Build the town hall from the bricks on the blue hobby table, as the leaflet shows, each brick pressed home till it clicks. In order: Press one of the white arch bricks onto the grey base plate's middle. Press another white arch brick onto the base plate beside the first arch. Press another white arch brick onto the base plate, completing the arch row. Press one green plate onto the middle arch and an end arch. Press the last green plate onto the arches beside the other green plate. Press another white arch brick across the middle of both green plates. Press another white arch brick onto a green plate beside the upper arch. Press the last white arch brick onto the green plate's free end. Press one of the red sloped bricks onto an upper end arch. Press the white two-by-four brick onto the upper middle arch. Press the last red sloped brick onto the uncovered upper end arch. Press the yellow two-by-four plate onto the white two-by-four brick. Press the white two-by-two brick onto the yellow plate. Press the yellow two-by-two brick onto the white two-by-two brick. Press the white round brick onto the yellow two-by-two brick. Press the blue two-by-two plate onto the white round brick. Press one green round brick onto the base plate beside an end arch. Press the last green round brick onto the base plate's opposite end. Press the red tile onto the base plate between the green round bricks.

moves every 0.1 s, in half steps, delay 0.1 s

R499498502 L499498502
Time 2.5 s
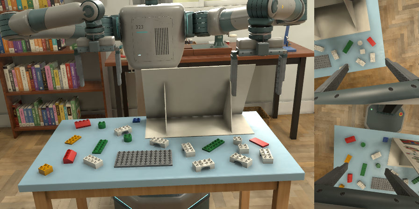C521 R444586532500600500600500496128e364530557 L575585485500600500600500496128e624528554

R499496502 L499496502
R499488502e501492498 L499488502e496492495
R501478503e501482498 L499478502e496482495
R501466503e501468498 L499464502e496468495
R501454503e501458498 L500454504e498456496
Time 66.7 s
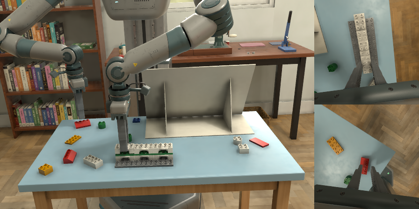C521 R414629561500600500462500592029e336545590 L467627484500600500497500400031e543525500

L502518501
hold
L502508501
L502502501
L502500501
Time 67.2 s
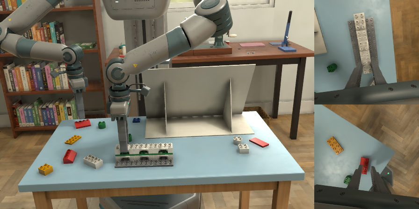C521 R414629561500600500462500592029e336545590 L467627484500600500497500400031e543525500

hold
hold
hold
R503510499500500500488 L502500501500498500510
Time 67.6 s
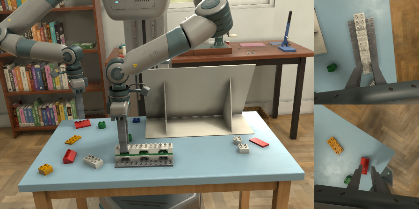C521 R413629561500600500462500592029e336545590 L467627484500600500497500400031e543525500

R504520498 Le492496498
R504526498
R503522499500502500500 L502494501
R502514501 L502478501
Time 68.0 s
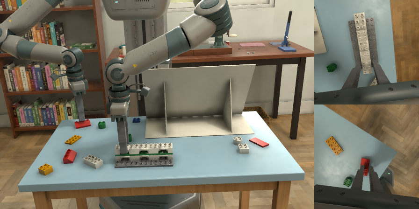C521 R414632561500600500462500592017e337546590 L467628484500600500498500400041e543524500

R502506501500500500495 L502464501
R502502501500500500500 L501450494
L498444485
R502502501 L494428468
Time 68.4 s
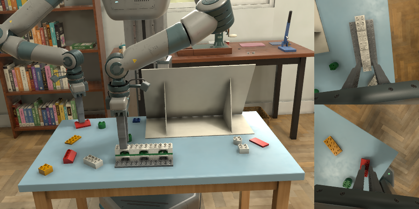C521 R414633561500600500462500593012e337546590 L467621483500600500498500400041e544521499

R502506501 L486414454500500500505
L479402443
R502504501500500500487 L469396432e463438480
L462398428
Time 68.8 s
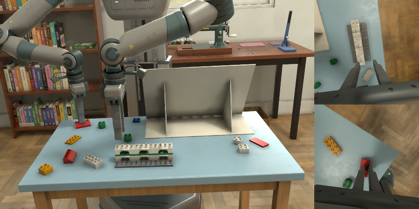C521 R414634561500600500462500593008e337547590 L464608475500600500498500400046e542513496

L455402424
L450408425
L452416429
L458432442
